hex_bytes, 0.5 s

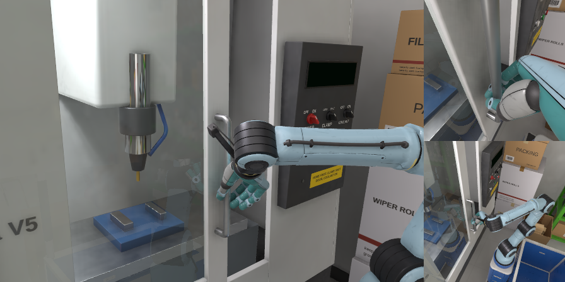R 42 351 816, -45 83 32, 58 0 82, 2, tips 21 55 145, 28 68 150, 4 80 149, -15 66 145, -33 68 130. Camera 1473, 1 25 97, 100 -4 0

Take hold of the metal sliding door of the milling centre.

92C3038C282B7F97B9FFF7EA7FD80E8008008008008008008007F47FB800800800
